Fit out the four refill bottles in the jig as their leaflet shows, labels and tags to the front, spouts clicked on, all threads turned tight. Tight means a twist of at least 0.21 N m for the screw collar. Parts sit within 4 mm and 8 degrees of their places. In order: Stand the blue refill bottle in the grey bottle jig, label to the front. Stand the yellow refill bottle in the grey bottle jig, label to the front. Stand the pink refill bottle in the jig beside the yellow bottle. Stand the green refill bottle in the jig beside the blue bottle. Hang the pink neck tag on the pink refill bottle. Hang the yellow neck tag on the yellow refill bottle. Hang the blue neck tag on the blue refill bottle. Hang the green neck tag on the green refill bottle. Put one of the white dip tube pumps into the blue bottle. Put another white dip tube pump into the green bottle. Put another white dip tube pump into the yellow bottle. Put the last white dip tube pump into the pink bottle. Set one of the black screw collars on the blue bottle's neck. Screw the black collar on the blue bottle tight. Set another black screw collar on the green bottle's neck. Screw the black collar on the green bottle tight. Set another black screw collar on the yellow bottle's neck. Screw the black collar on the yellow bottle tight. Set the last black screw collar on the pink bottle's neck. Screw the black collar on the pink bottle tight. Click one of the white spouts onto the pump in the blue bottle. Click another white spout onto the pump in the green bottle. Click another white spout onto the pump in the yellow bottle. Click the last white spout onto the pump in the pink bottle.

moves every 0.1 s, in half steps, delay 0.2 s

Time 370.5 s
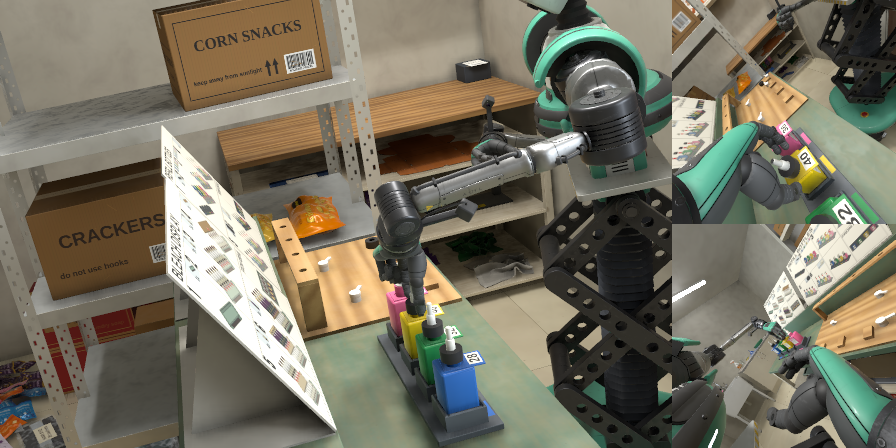C520 R568631666546501411411500454051t515514624i524580626m506580625r490540566l479539560e651648722 L504643543499600500503500400054t517487624i523418625m506417625r490459560l478460554e582583532

L495424541r500500502l500500502
L493440569500498500500r500500502
L490462594l500500501
L488484617502498499500
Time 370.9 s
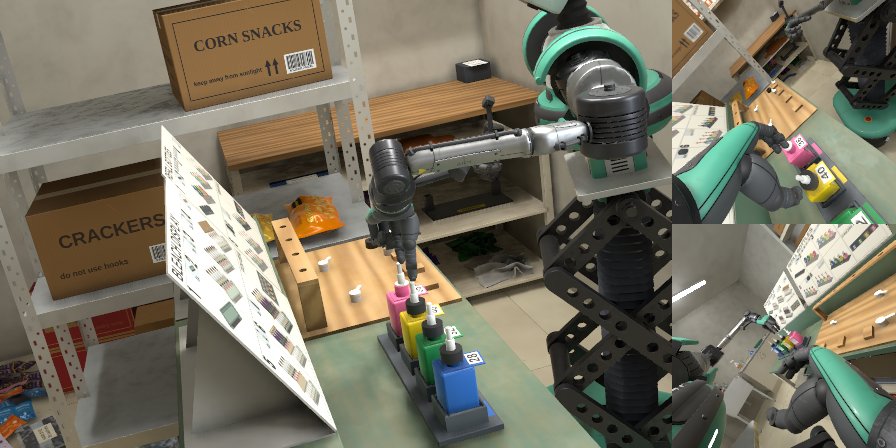C520 R568631666546501411411500454051t515514624i524580626m506580625r490540566l479539560e651648722 L503627550499600500504500400058t515490624i524417625m506416626r490460565l478461559e583581532

L486496628502498499500
L486500633502498499500
L486500633500498500500
L488500632
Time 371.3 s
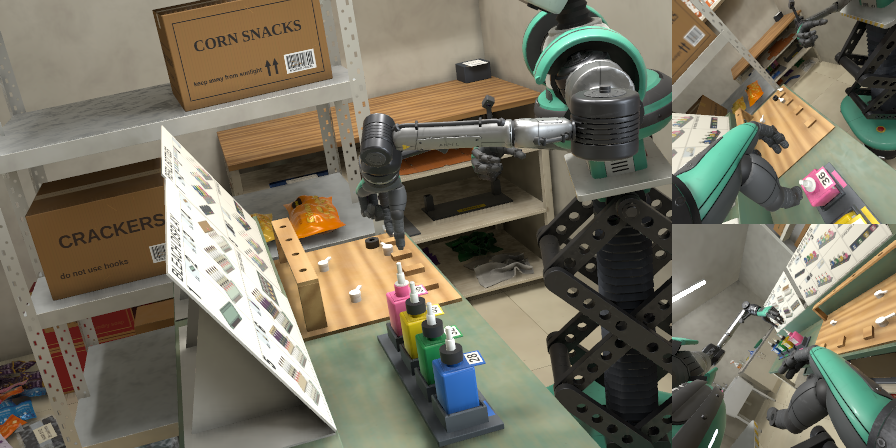C520 R568631666546501411411500454051t515514624i524580626m506580625r490540566l479539560e651648722 L500625575500600499505499400058t515490624i524417625m506416626r490460566l478461560e579583533

L488502632503498501500
L488506632503498501500e440514524
L487516630e435514530
L485526626501498502500e434514535
